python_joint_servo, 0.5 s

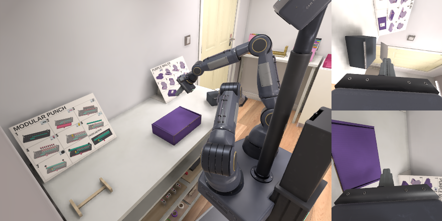R joints -23 30 -4 94 -21 29 -70, 582 -47 1046, 52 27 -81, 82 9 56, 0. L joints -61 87 2 55 57 -49 38, 511 -412 974, 90 -41 -15, 14 -5 99, 0. Torso joints 510. Base. Camera -223 629 1594, 69 -49 -54, -61 -79 -6
right.servo_j([-0.395, 0.517, -0.061, 1.632, -0.365, 0.504, -1.215])
right.gripper.move(0.000)
left.servo_j([-1.068, 1.520, 0.032, 0.952, 0.996, -0.855, 0.656])
left.gripper.move(0.000)
torso.move(0.510)
base.move(0.000, 0.000, 0.000)

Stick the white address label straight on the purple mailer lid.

right.servo_j([-0.394, 0.518, -0.062, 1.633, -0.366, 0.502, -1.215])
left.servo_j([-1.067, 1.306, -0.021, 1.412, 0.904, -1.081, 1.010])
